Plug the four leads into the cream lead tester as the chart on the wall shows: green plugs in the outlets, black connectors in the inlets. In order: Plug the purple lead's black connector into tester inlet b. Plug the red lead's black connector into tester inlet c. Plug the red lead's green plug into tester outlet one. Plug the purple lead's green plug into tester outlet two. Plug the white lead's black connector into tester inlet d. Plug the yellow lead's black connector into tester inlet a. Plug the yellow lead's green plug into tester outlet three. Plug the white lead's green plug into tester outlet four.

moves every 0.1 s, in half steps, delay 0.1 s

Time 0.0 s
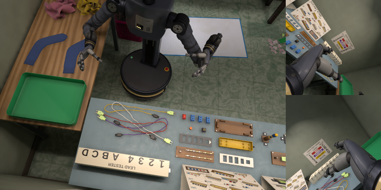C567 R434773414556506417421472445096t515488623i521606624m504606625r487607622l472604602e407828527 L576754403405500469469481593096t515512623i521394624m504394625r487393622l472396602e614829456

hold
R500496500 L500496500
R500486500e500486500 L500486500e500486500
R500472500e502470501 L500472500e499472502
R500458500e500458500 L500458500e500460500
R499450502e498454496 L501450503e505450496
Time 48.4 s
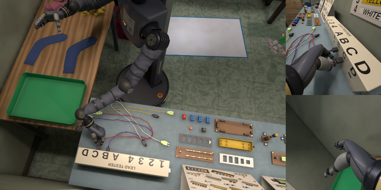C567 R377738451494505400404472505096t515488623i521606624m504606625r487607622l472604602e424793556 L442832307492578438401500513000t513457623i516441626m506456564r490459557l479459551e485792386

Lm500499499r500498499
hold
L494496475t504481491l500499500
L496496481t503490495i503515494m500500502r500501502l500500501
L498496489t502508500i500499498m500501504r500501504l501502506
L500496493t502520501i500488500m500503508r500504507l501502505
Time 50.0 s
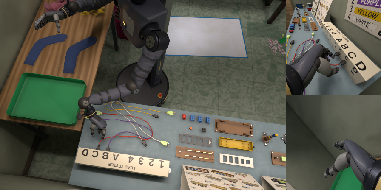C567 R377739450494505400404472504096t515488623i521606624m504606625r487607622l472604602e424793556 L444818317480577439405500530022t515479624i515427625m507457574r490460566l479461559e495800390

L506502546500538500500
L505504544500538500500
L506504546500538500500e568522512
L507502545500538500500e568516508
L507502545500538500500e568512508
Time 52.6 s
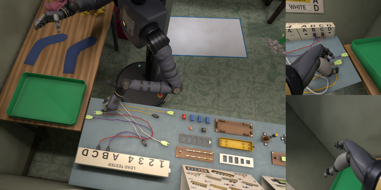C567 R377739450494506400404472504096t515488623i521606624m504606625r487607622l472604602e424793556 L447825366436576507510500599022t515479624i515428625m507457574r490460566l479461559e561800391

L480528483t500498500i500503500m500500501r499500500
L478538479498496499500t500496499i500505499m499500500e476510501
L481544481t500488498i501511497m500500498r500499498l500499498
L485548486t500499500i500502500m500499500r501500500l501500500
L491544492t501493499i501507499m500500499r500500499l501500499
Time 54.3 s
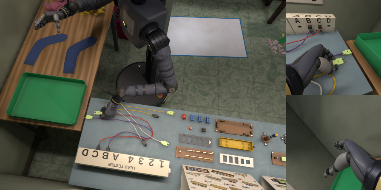C567 R377739450494506400404472504096t515488623i521606624m504606625r487607622l472604602e424793556 L441842361436577505507500600008t515469625i515436625m506457574r490460566l479461560e554805394

Lt499500500i500503500
Lt500495498i501505498m500500499
Lt501491497i501509497m500500497r500500497l500500498
Lt502486496i502511496l501500497
Lm500500497r500500497
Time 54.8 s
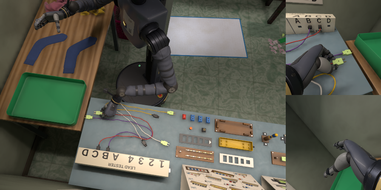C567 R377739450494506400404472504096t515488623i521606624m504606625r487607622l472604602e424793556 L441842361436577505507500600005t515468624i516439625m506456573r490460565l479461559e554805394

Li502512496m500500497r500500497l501499497
Lt501488496m500500497r500500497
Lm500500497r500500497l500500498
Lm500500497r500500497l500500498
hold
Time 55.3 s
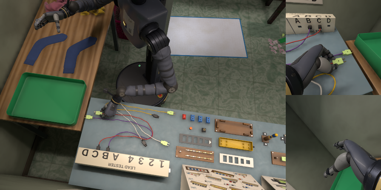C567 R377739450494506400404472504096t515488623i521606624m504606625r487607622l472604602e424793556 L441842361436577505507500600004t515467624i516439625m507456568r490460560l479460554e554805394

L500492500m500500497r500499497l500499498
L500478500
L504452498m500500497l500499498e506490480
L510426495500496500500e508486472
L521408490500490500500m500499498r499499499l500499499e509484475
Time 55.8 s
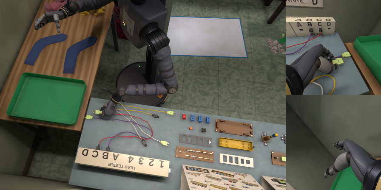C567 R377739450494506400404472504096t515488623i521606624m504606625r487607622l472604602e424793556 L442835360436577504507500600004t515467624i516439625m507456564r490459557l478459552e555804393

L531404484500486500500e511484479
L547418478500482500500
L564442470500474500500r500498499
L577468461500466500500
L582490460500464500500e539492525
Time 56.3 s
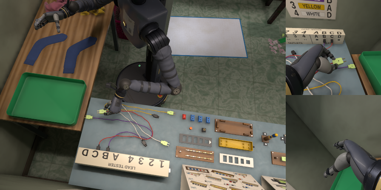C567 R377739450494506400404472504096t515488623i521606624m504606625r487607622l472604602e424793556 L454814354436577493489500599005t515467624i516439625m507455563r490458556l478458551e559800389

L585504459500462500500e541492529
L585508459500462500500e536494533
L585510459500462500500e531498534
L585508459500462500500e527498532
L583508458500462500500e521498530
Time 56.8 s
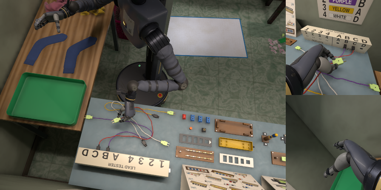C567 R377739450494506400404472504096t515488623i521606624m504606625r487607622l472604602e424793556 L477815342442576472456499590005t515467624i516439625m507455563r490457556l478458551e569798396

L582508460500464500500e518498528
L582508460500464500500e513500527
L583508458501462498500e508502521
L583508458501462498500e503502518
L582508460500462500500e502504515
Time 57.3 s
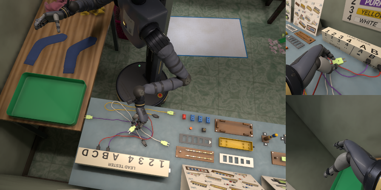C567 R377738450494506400404472504096t515488623i521606624m504606625r487607622l472604602e424793556 L500817330455577455428499570005t515467624i516439625m507455563r490457556l478458551e574798404

L583508458498462499500e500504512
L582508457500462500500e497504505
L582506457500464500500e493506500
L581506459500464500500e490506496
L581506459501462498500e488506492
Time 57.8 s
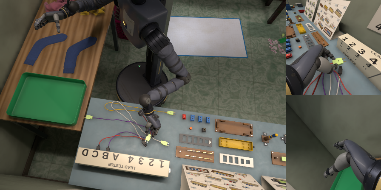C567 R377739450494506400404472504096t515488623i521606624m504606625r487607622l472604602e424793556 L523819318472577442409499541005t515467624i516439625m507455563r490457556l478458551e574799406

L582508457501462498500e485504486
L570522457500468500500e485506486
L551546461500476500500e483508489
L526556462498486499500e480508487
L508548462e480506480
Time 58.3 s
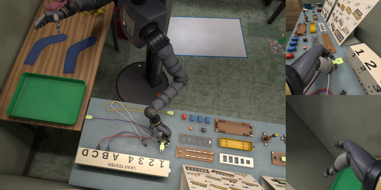C567 R377738450494506400404472504096t515488623i521606624m504606625r487607622l472604602e424793556 L541827306490577437401498514005t515467624i516439625m507455563r490457556l478458551e570800403

L498530466
L496512473500500500500
L496502483
hold
hold
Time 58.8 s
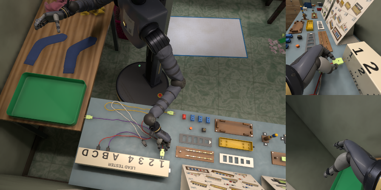C567 R377739449494506400404472504096t515488623i521606624m504606625r487607622l472604602e424793556 L541832299491577436401499513005t515467624i516439625m507455563r490457556l478458551e566801399

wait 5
L498498496501500498500
L496496491500500496500
L497496486500500496500
L499498487
L498498489
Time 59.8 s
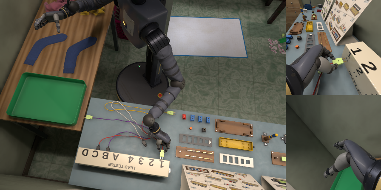C567 R377739450494506400404472504096t515488623i521606624m504606625r487607622l472604602e424793556 L541832297492577437401501513005t515467624i516439625m507455563r490457556l478458551e565801397

L499500490
hold
hold
hold
hold
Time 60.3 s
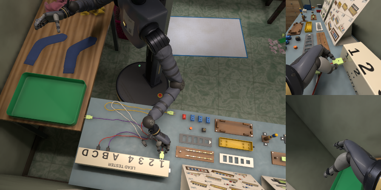C567 R377739450494506400404472504096t515488623i521606624m504606625r487607622l472604602e424793556 L540832295492577437401501513005t515467624i516439625m507455563r490457556l478458551e564801395

hold
L499500494t502482494i503518494r500500501
L498500489t503478492i504521492
L498500485
L496500481i503522491
L493500481r500500499
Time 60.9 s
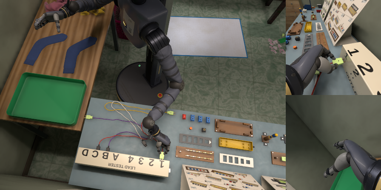C567 R377738450494505400404472504096t515488623i521606624m504606625r487607622l472604602e424793556 L540832294493577437401501513004t515466624i517439625m507455563r490457556l478458551e563801394

L492500479
L489502476
L487502473
R499502494 L487504473t503478492e494494480
L487504473
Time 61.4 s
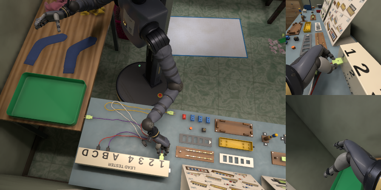C567 R377738450494505400404472504096t515488623i521606624m504606625r487607622l472604602e424793556 L539832292493578437401501512003t514465624i515439625m507455563r490457556l478458551e561801391

L487504473
hold
hold
L488504474497506501500
Lt503485495i503519494
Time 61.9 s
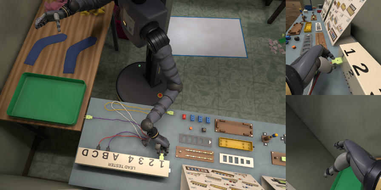C567 R377738451494505400404472505096t515488623i521606624m504606625r487607622l472604602e424794556 L539832292494578438401502511002t513463623i515437626m507455563r490457556l478458551e561800390

L493504481t501495499i501507499
L496502488t500501500i500499500
L497502493t500503500i500499500
R498500492 L499500497t500504500i500498500
L501486503t500505500i500498499
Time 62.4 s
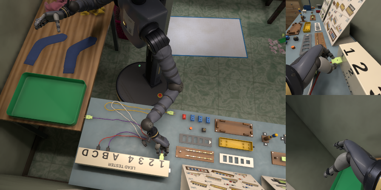C567 R377739450494505400404472505096t515488623i521606624m504606625r487607622l472604602e424794556 L538832292493577437401502513006t513465623i514432626m507455563r490457556l478458551e562800391

R500500500 L499466509t501512500i501493499m500501505r500502504l500501504
L491442525500506500500t502511501i501493499m500501506r500501504l500501503
L477430540500510500500i500497500m500500506r500502507l501502506e524490511
R500500500 L454448549500520500500i500501500m499500506l500501503e524492515
R500500500 L430474550502528501500m499500505r500500504l500500503e515498517
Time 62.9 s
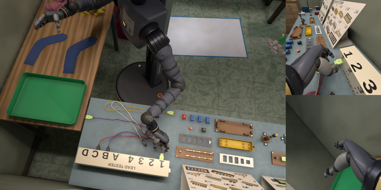C567 R377738450494505400404472505096t515488623i521606624m504606625r487607622l472604602e424793556 L535819298489577437402501519022t515477624i515426625m507456569r490459562l478460556e565799393

L417494552502534501500t500501500m500500504r500500502l500500502e510504518
L414500549500534500500m500500502r500500502e506504516
L416502551500534500500e504504512
L414502549499536502500m500500501r500500501l501500501e502502508
L414502549501536503500e501502506
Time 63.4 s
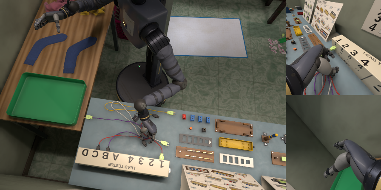C567 R377739450494506400404472504096t515488623i521606624m504606625r487607622l472604602e424793556 L513817312471577444412501548022t515478624i515427625m506456574r490459565l478461558e568800397

L414502549502536501500e497502501
L415502548500536500500e493502496
L413502547500534500500e490502494
L412502548501534503500e486502489
L414502549502536501500e484504488
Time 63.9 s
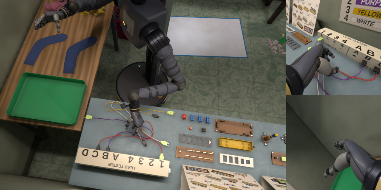C567 R377738449494506400404472504096t515488623i521606624m504606625r487607622l472604602e424793556 L489818326454577456432501573022t515478624i515427625m506456574r490459566l479460559e566800397

L415504548502536501500e480506487
L413502547502534501500e476506485
L412504548499534502500e472506484
L412506548499536502500e470508483
L415508548502536501500e467508484
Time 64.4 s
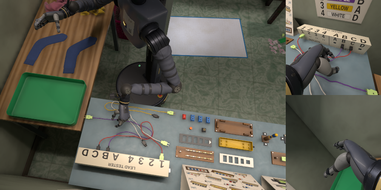C567 R377739449494506400404472505096t515488623i521606624m504606625r487607622l472604602e424793556 L465819340442577473458500591022t515478624i515427625m506456574r490459566l479460559e560802393

L415510548502534501500e464508486
L413514547500534500500e461508487
L413516547500534500500e458508488
L420516544502532501500e461506487
L429516538502530501500
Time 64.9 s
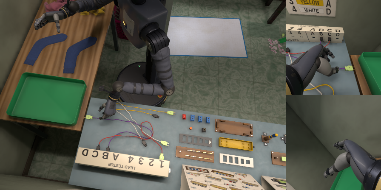C567 R377738450494506400404472505096t515488623i521606624m504606625r487607622l472604602e424793556 L441823354437577493489500599022t515478624i515427625m506456574r490459566l479460559e549804389

L448512529502522501500
L468506517499514502500
L486502508
hold
hold
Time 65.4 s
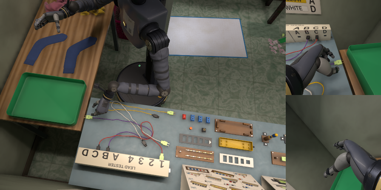C567 R377739450494506400404472504096t515488623i521606624m504606625r487607622l472604602e424793556 L431825359436577502503500600022t515478624i515427625m506456574r490459566l479460559e542805388

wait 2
L494508494500502500500t500498500
L490518486500504500500t501492499i501506499m500500499
L483530478500506500500t500497500i500503500m499500500
L481540474500508500500t500495499i500505499m500500499
L482546477500508500500t501488497i501511498m500500498r500500498l500500498
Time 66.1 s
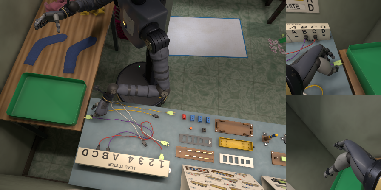C567 R377738450494506400404472504096t515488623i521606624m504606625r487607622l472604602e424793556 L429828357436576504506500600015t515474624i516431625m506456574r490459566l479460559e541805387

L487548483500506500500t500499500i500501500m500500501r500501500l500501500e492498495
L492544490t501493499i501507499m500500499r500500499l500500499e494500498
L498538496t499508502i499494502m500500502r500500502l500500502
L499526502r500500501
L502516501
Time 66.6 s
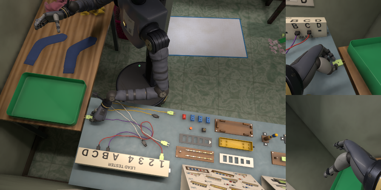C567 R377739449494506400404472504096t515488623i521606624m504606625r487607622l472604602e424793556 L426840353436577507511500599006t516468623i516437624m506457573r490460565l479461558e540805386

L500508500
hold
hold
hold
Lt501494500i500506500
hold
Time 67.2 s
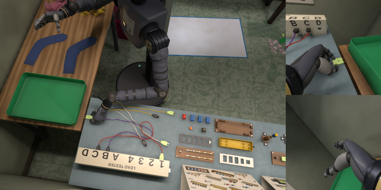C567 R377739450494506400404472504096t515488623i521606624m504606625r487607622l472604602e424793556 L426843353436577507510500599016t515475625i516431626m506457574r490460566l479461560e539806387

Lt500494500i500507500
Lt500495500i500507500
Lt499495500i500507500
Lt500497499i500504499
Lt501493498i502508497m500500498r500500498l500500498
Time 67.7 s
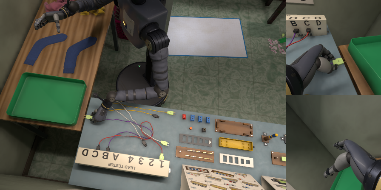C567 R377739450494506400404472504096t515488623i521606624m504606625r487607622l472604602e424793556 L426842353436576507510500599006t515468625i515439627m506457574r490460566l479461560e539806387

Lt501488496i502512495m500500497r500500497l501500497
Lt501487496
Lt501486496i502513496m500500497r500500497l501499497
Lm500500497r500500497
Lm500500497l500500498
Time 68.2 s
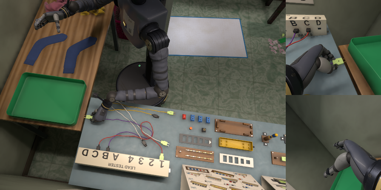C567 R377739450494506400404472504096t515488623i521606624m504606625r487607622l472604602e424793556 L426843353436577507510500599005t515467624i516440626m506456571r490460562l479460556e539806387

Lm500500497r500500497l500500498
L500492500
L500476500m500500497r500499497l500499498
L505452496500498500500
L513426494500496500500t502487496m500500497l500499498
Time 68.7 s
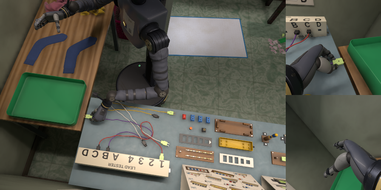C567 R377739449494506400404472504096t515488623i521606624m504606625r487607622l472604602e424793556 L426839353436577507510500599005t515467625i516440626m506456567r491459558l479459553e539805387

L523408491500492500500m500500497r499499498e510484473
L532402487500486500500e510482473
L548416481500478500500
L566440475500470500500m500499499r500498499
L580468471501466498500
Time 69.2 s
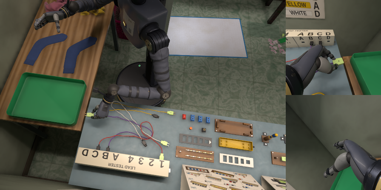C567 R377739449494506400404472504096t515488623i521606624m504606625r487607622l472604602e424793556 L435816349436576498496500600005t515467624i516440626m506456563r490458556l478459551e542802382

L584490468500464500500e541498517
L585504467500462500500e541500521
L584508468500462500500e536502525
L584510468500462500500e533502526
L584508468500462500500e532502525
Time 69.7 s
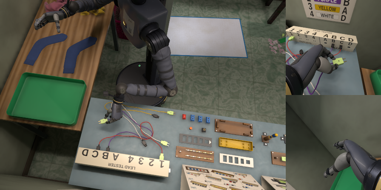C567 R377739449494506400404472504096t515488623i521606624m504606625r487607622l472604602e424793556 L458815339440576477464499593005t516467624i516440626m506455563r490457556l478459551e553802386

L584508468501462498500e527502524
L583508467501462498500e523500524
L583508467500462500500e521500523
L583508467500462500500e518502521
L583508467500462500500e514502519
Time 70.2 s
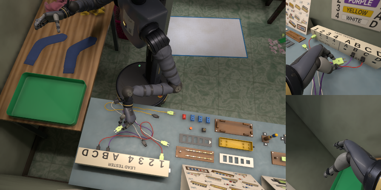C567 R377739450494506400404472504096t515488623i521606624m504606625r487607622l472604602e424793556 L481817330451577458434499575005t516467624i516440626m506455563r490457556l478459551e560802393

L583506467499462497500e511502516
L583506467499462497500e508502514
L581506466500462500500e504502512
L581508466500462500500e502502508
L581508466500462500500e501502506
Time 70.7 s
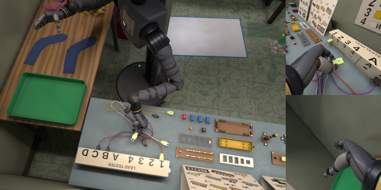C567 R377738450494506400404472504096t515488623i521606624m504606625r487607622l472604602e424793556 L503819320469577444412499548005t516467624i516440626m506455563r490457556l478459551e564802397

L582508464501462498500e499502502
L582508464501462498500e497502498
L571522467500468500500
L552546467500476500500
L529556466498484499500
